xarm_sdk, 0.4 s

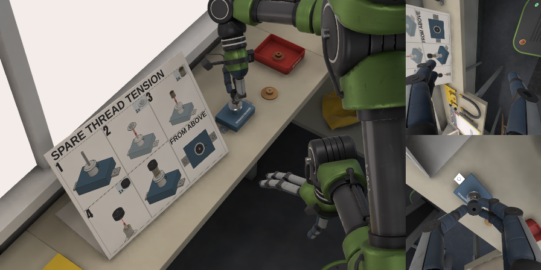R 550 -67 98, 0 -1 -100, 83 -56 1, 16, tips 0 -18 144, 12 16 146, -12 16 146. L 200 185 188, 57 0 -82, -82 0 -57, 126, tips 0 75 145, 12 -74 147, -12 -74 147. Base. Camera -194 878 1349, 44 -48 -76, -76 -65 -2
right.set_servo_cartesian([549.9, -66.9, 98.3, 179.7, 0.8, 56.2])
right.set_gripper_position(111)
right.move_thumb(0.0, -17.9, 144.2)
right.move_index(11.5, 15.9, 146.1)
right.move_middle(-11.5, 15.6, 145.9)
left.set_servo_cartesian([200.2, 184.5, 187.7, -145.1, -0.1, -90.0])
left.set_gripper_position(850)
left.move_thumb(0.0, 75.2, 145.4)
left.move_index(11.5, -74.1, 146.5)
left.move_middle(-11.5, -74.1, 146.5)
base.move(0.0, 0.0, 0.0)

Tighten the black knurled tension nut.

right.set_servo_cartesian([549.7, -66.4, 99.1, 180.3, 0.2, 25.3])
right.set_gripper_position(11)
right.move_thumb(0.0, 3.3, 134.6)
right.move_index(11.5, -1.4, 139.5)
right.move_middle(-11.5, -0.8, 139.3)
left.set_servo_cartesian([200.3, 184.6, 187.6, -145.0, -0.1, -90.0])
base.move(-0.1, 0.0, 0.0)
